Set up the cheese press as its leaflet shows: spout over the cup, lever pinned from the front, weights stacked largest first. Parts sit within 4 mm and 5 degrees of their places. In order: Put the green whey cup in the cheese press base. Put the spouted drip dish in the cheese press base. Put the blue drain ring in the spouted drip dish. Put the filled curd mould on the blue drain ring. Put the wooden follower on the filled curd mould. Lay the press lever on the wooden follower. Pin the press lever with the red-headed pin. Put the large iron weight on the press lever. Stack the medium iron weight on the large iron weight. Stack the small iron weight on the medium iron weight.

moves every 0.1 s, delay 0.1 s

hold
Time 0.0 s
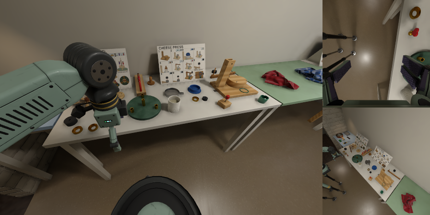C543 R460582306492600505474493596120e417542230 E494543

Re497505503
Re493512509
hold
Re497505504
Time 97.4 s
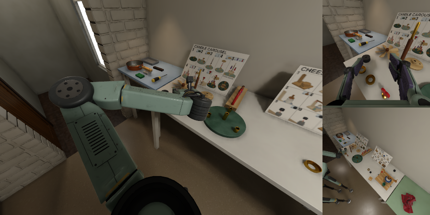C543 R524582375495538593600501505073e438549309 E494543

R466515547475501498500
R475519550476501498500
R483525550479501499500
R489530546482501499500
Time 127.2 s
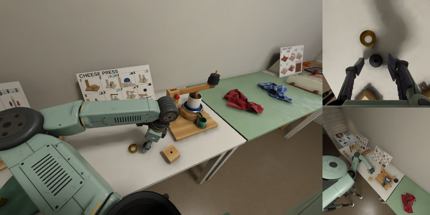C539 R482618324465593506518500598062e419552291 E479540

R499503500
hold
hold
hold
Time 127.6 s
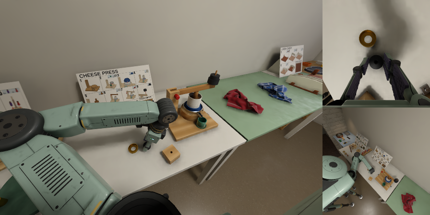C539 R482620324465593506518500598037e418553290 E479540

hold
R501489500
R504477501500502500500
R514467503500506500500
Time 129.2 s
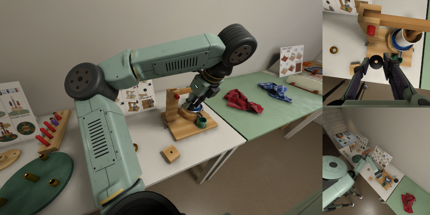C539 R534569343485594531591500542036e455536315 E479540

R539467533501528500500
R538467537501528500500
R535469538501526499500
R533471540501524499500
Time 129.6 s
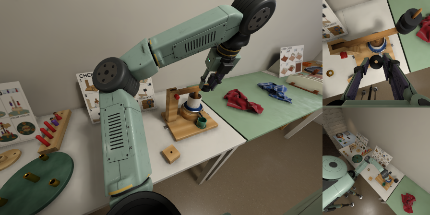C539 R551554358499594534600501502036e469534320 E479540

R531472543502522499500
R530472545502520499500
R528475545502518500500
R524483541502514500500
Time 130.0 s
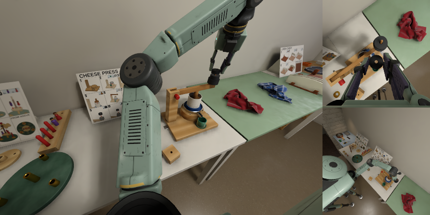C539 R565542376511594532595500470036e486532323 E479540

R519493534502510499500
R510505521502505499500
R502513509
R499511503501500500500
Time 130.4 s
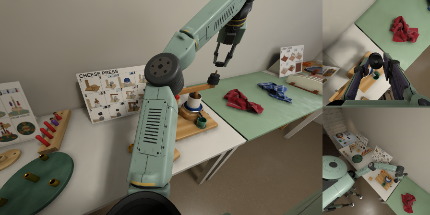C539 R572540387515594532591500458036e502532322 E479540

hold
hold
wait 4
R500501500
R499504500
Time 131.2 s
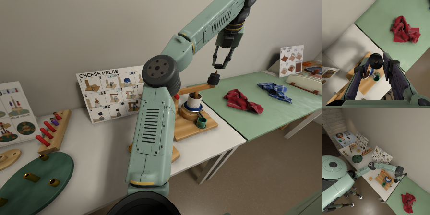C539 R572542388515594532591500458036e500533323 E479540

R499506500
R500505500
R500505499
R500506499
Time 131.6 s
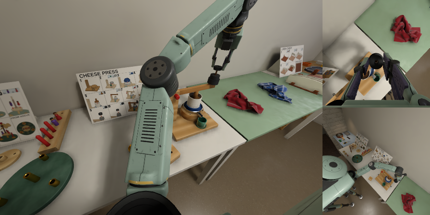C539 R571545388515593532591500458036e499534324 E479540

R500506500
R500505500
R500505500
R499505500
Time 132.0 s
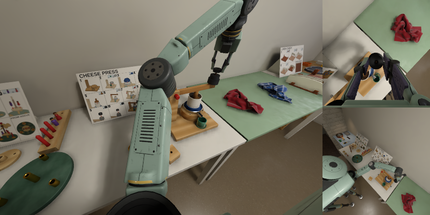C539 R571547387515594532591500458036e497536325 E479540

R499505500
R500505500e498506503
R500506500
R500506500
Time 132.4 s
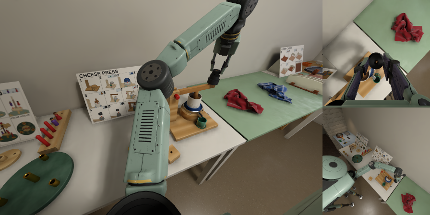C539 R571550388515593532591500458036e496537326 E479540

R500505500
R500504500
R500503500
hold
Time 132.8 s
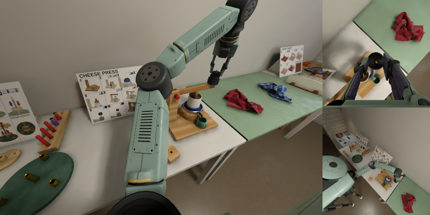C539 R571552388515593532591500458036e495539327 E479540

hold
R500500500
hold
hold
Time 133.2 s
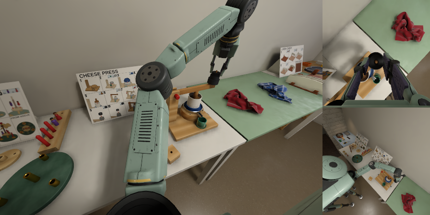C539 R571552387515593532591500458036e495539327 E479540

hold
hold
R500500500500500500516
hold
hold
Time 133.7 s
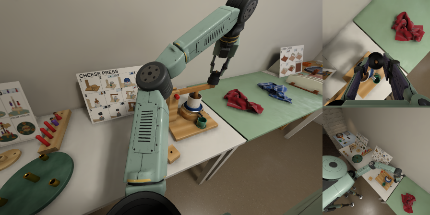C539 R571552387515593532591500458038e495539327 E479540

hold
hold
hold
R499497498
R496491493
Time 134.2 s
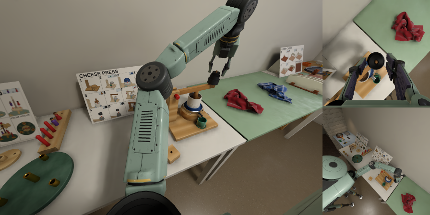C539 R571552387515593532591500458052e495539327 E479540

R493483487
R491474481
R488474474500500501537
R481481465
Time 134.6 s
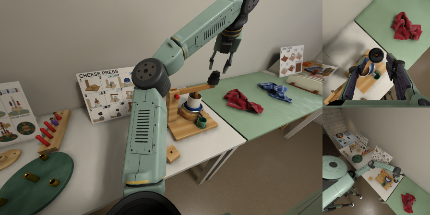C539 R569545382515593532591500458052e492535325 E479540

R477488457
R474494453
R476500457
R479503463e472504496
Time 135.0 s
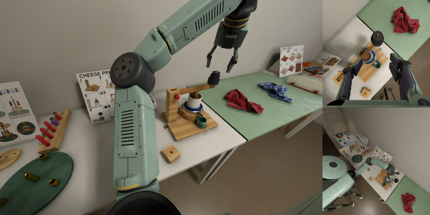C539 R559539365515593533591501458074e479531321 E479540

R483503470e479505497
R488502479e486503498
R493502486
R497501494499500500500
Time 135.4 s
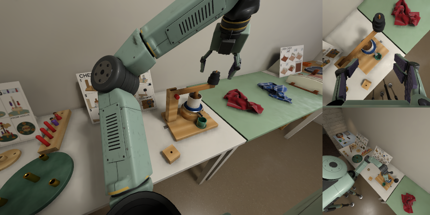C539 R552540352515593533591501458089e468533319 E479540

hold
hold
hold
hold
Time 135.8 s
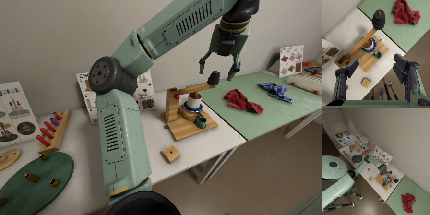C539 R551540350515593533591500458089e467533319 E479540

hold
R501501501
hold
hold
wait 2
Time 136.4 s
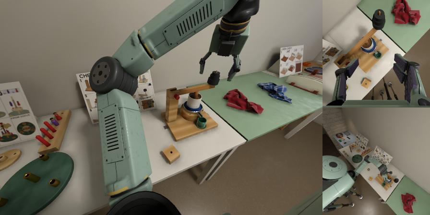C539 R551540350515593532591500458089e468533319 E479540

hold
hold
hold
hold
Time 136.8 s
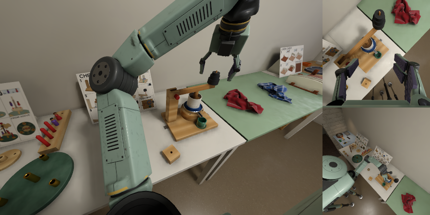C539 R551540350515593532591500458089e468533319 E479540

hold
hold
hold
hold
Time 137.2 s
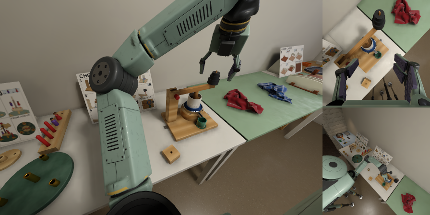C539 R551540350515593532591500458089e468533319 E479540

done
